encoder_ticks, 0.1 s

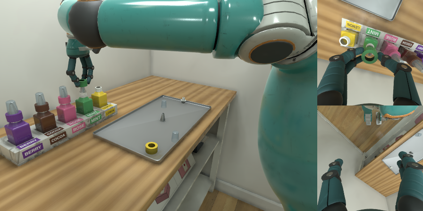R joints 111 53 -47 120 122 -108 11, 293 -84 1161, 0 0 -100, 0 100 0, 126, tips 0 -75 146, 12 74 147, -12 74 147. L joints 64 79 -38 61 -97 97 142, 497 572 965, 0 1 -100, -83 56 0, 28, tips 0 23 145, 12 -22 147, -12 -22 147. Torso joints 466. Base. Camera -246 528 1170, 87 -30 -39, -31 -95 3
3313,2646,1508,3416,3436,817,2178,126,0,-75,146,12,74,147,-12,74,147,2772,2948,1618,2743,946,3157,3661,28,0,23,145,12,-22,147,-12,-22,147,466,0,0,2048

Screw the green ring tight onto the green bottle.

3313,2646,1508,3417,3437,817,2178,126,0,-75,146,12,74,147,-12,74,147,2752,2942,1616,2746,947,3134,3663,13,0,10,141,12,-12,144,-12,-11,144,466,0,0,2048
